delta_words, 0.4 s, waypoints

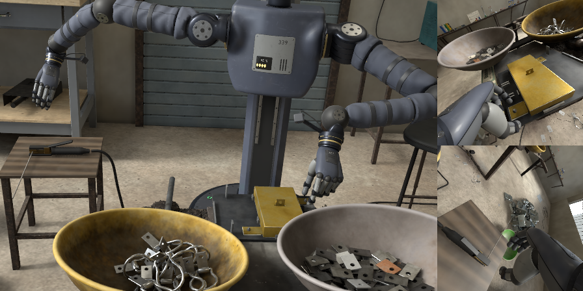R -589 662 1744, -31 95 7, 15 12 -98, 45, tips 15 17 124, 21 77 125, 4 77 125, -12 78 122, -28 79 109. L 278 654 1144, -30 95 -3, -7 1 100, 26, tips 15 -17 125, 16 -74 126, 7 -43 68, -10 -41 60, -22 -40 54. Base. Camera 1296, 3 42 91, 100 -6 0

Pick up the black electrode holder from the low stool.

R right 0 open 1t500500500i500501500m500500500r500500500l500500500 L right 2 up 37 tipaway 0 close 2t500498500i499499499m500499505r500502505l501501504 B500500500
